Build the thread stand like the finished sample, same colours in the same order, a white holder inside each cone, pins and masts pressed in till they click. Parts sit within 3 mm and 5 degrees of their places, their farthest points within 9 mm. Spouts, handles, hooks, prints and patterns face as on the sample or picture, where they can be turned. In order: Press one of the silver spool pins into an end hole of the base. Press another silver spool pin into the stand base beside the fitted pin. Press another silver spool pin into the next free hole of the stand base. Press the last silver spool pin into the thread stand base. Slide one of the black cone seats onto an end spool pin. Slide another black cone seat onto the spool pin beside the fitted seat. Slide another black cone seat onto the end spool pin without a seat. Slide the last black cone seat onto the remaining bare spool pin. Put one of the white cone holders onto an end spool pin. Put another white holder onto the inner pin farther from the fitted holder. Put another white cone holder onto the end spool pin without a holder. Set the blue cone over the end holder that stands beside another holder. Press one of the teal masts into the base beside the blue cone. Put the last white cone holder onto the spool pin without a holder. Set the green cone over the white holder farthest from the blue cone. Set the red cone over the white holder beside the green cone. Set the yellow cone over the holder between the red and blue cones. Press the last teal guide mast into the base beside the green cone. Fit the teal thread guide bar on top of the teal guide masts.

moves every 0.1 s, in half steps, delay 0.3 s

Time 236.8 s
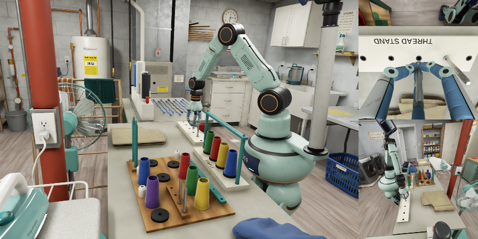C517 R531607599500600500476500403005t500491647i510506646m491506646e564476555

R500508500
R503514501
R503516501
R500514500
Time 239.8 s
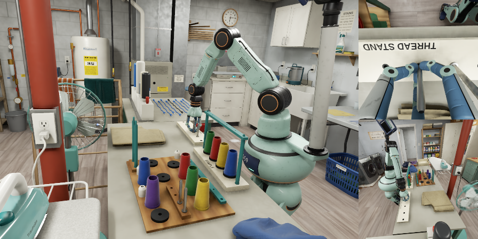C517 R531615599500600500473500404009t500489646i513505645m488506645e560481558

R500496500t500494500i503502500m499501500
R500474500t500493500i502503501m498502501
R500448500m497502501
R499424498i501502501m497502501
R498408496t500499501i501501501m498502501
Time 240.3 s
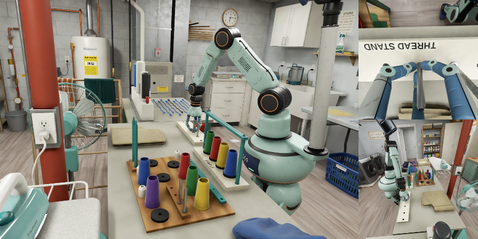C517 R531611599500600500473500404016t500484646i515507645m487507645e562480557

R493414486
R484434470t500497501i502502501m498502501
R470454446499498498500t500498500
R459468424m498501500
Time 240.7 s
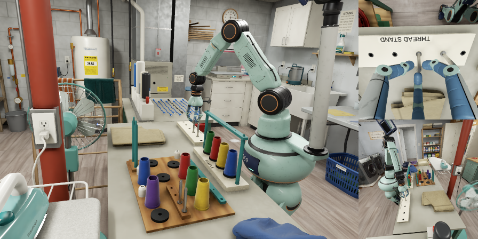C517 R530593597499600500473500404020t500482647i516509646m484509646e569470549

R454484409500496500500
R454494404500496500500
R455496402498496501500
R459496400498496501500
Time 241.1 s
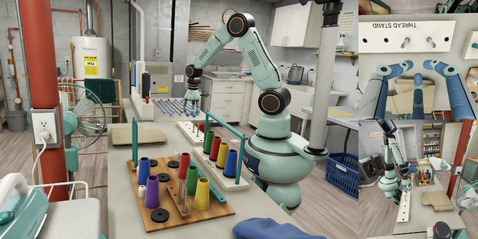C517 R522587582500600501475501403024t500480647i517510647m483510647e571466538

R462496396
R464496397497496499500
R464496397
R467496398498496501500
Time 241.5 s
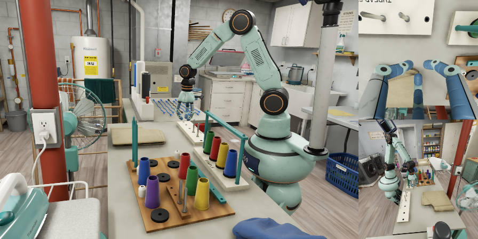C517 R512586556500600501478501403024t500480647i517510647m482510646e570465529

R471496397
R474496395498496501500
R477496396
R480496392498496501500
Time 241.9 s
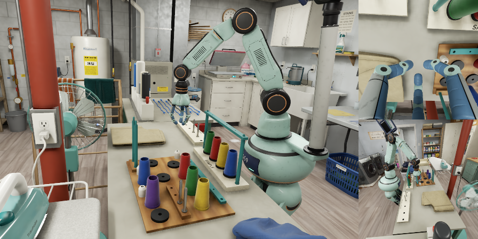C517 R506585535500600500480500402024t500480647i517510647m482510646e569464521

R483496391
R486496391500496500500
R487494393
R489496390498496501500
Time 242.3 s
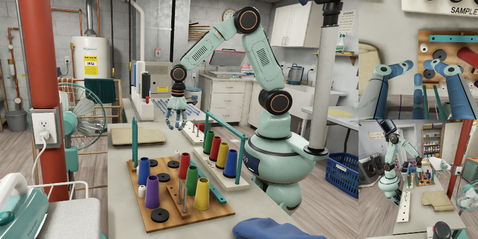C517 R502584511500600500483500402024t500480647i517510647m482510646e568465513

R494496390
R497496391497496499500
R500496389
R503498390498496501500
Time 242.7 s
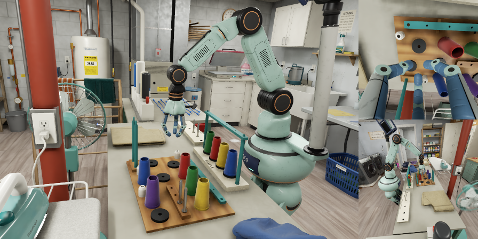C517 R500583487500600501485501401024t500480647i517510647m482510646e567467505

R506498391498496501500
R508498392
R510500391500496500500
R514502394
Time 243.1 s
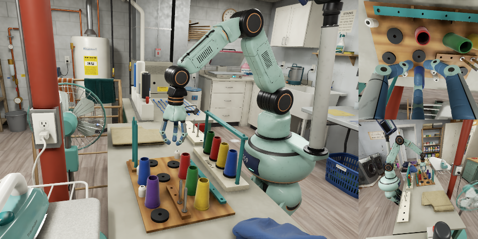C517 R501583462500600500488500401024t500480647i517510647m482510646e565471495

R517506392497496499500
R518510394
R517516410498496501500
R516520426
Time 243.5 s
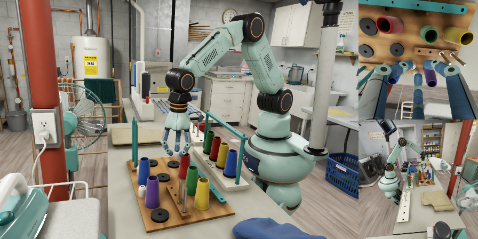C517 R504583438500600501491501400024t500480647i517510647m482510646e563476484

R510528455
R504534480
R500522496
R500508500
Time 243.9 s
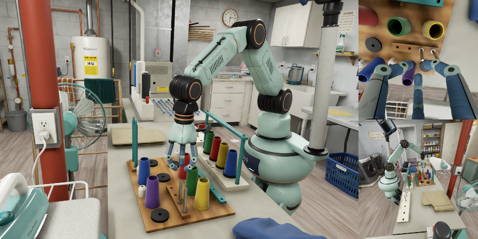C517 R508588422500600500492500400024t500480647i517510647m482510646e562482475

hold
hold
R500526500
R500556500
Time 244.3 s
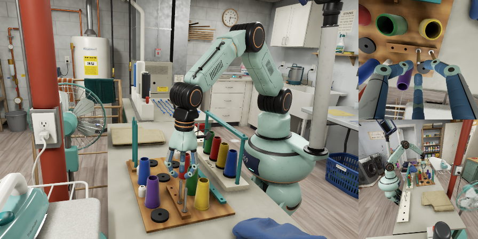C517 R508591421500600500492500400024t500480647i517510647m482510646e561483474

R501576497
R501580497t500505500i495497500m504498500
R500570500
R500550500t500505500i495497500m504498500
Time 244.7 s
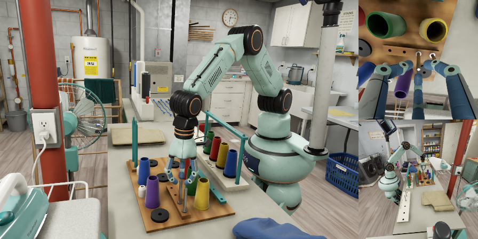C517 R508604421500600500492500400024t500480647i517510647m482510646e559488471

R500526500t500505500i495497500m504497500
R501508502t500505500i495497500m504497500
Rt500505500i495497500m504497500
Rt500506500i495497500m505498500
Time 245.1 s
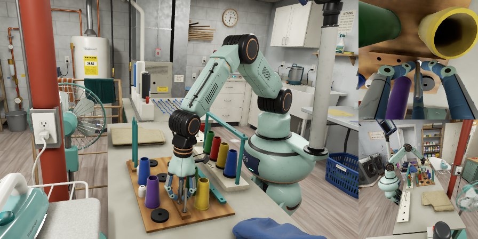C517 R508613421500600500492500400011t500487647i511507647m487507647e555494468

Rt500503498i496497497m503499498
Rt500506496i491495494m508496495
R500498500t500509494i487492491m512493492
R500476500m513493493
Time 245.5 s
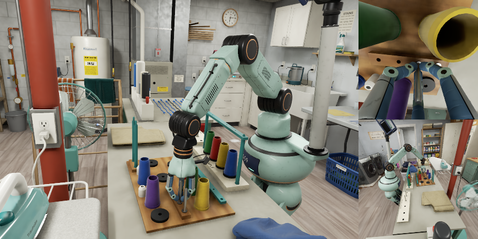C517 R508613421500600500492500400006t500490647i509506648m489506647e555494469

R500452504m512493493
R495444522
R488444544
R482450569500502500500
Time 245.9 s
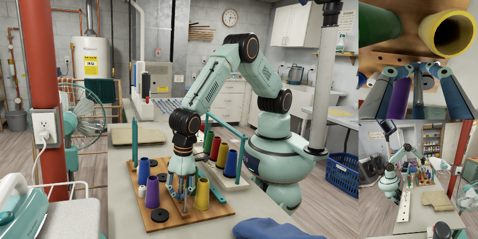C517 R508608422500600500492500400005t500490646i508505647m490506646e557491470

R480458587
R479468599502502499500
R479478601502504499500
R481482604
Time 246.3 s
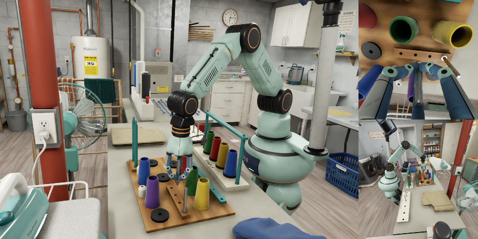C517 R504597436499600499492499400005t500490646i508505647m490506646e559482480

R483486603500502500500
R486488604502502499500
R488492605502504499500
R491494606
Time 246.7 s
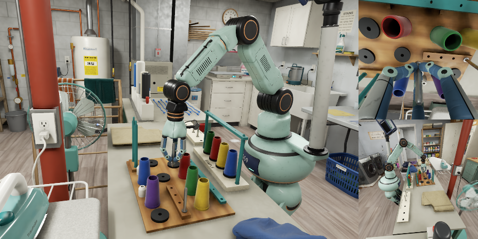C517 R499592462500600499489499401005t500490646i508505647m490506646e560475492

R492494608
R495494606502502499500
R497494606502504499500
R500496606
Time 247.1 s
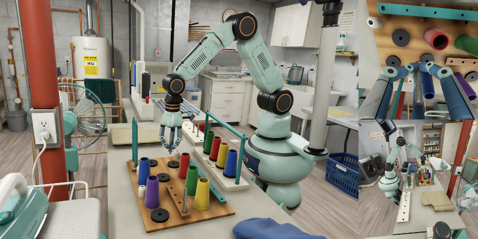C517 R497591482500600499488499401005t500490646i508505647m490506646e561472502

R502496606501502502500
R506496606501504502500
R508496605502504499500
R510496604
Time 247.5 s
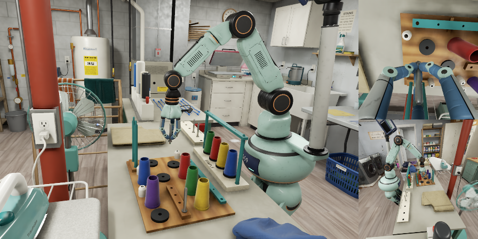C517 R496590506500600499486499401005t500490646i508505647m490506646e562469511

R512496605502502499500
R517494605502504499500
R520494606
R521496605501502502500
